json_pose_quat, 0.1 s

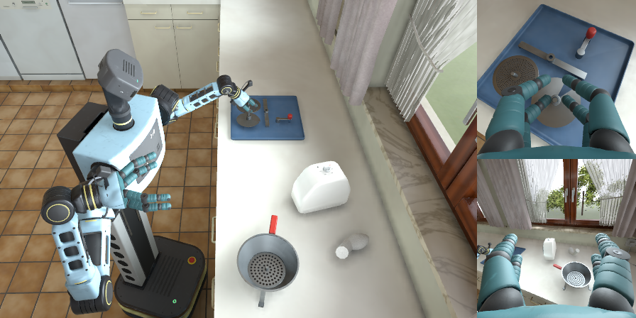R 311 -256 1464, 77 63 -7, 63 -77 -7, 112, tips 19 -66 131, 19 66 131, -19 66 131, -19 -66 131. L 323 613 1036, 45 46 -77, 71 -70 0, 16, tips 19 16 131, 19 -16 131, -19 -16 131, -19 17 131. Base. Camera 646 -721 2124, -19 66 -73, 96 29 1
{"right": {"position": [0.311, -0.256, 1.464], "rotation": [0.253, -0.698, -0.221, -0.633], "gripper": 0.112, "thumb": [0.019, -0.066, 0.131], "index": [0.019, 0.066, 0.131], "middle": [-0.019, 0.066, 0.131], "ring": [-0.019, -0.066, 0.131]}, "left": {"position": [0.323, 0.613, 1.036], "rotation": [0.131, -0.867, -0.365, -0.314], "gripper": 0.016, "thumb": [0.019, 0.016, 0.131], "index": [0.019, -0.016, 0.131], "middle": [-0.019, -0.016, 0.131], "ring": [-0.019, 0.017, 0.131]}, "base": [0.000, 0.000, 0.000]}

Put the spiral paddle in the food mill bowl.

{"right": {"position": [0.311, -0.255, 1.464]}, "left": {"gripper": 0.006, "thumb": [0.019, 0.011, 0.131], "index": [0.019, -0.010, 0.131], "middle": [-0.019, -0.010, 0.131], "ring": [-0.019, 0.012, 0.131]}}
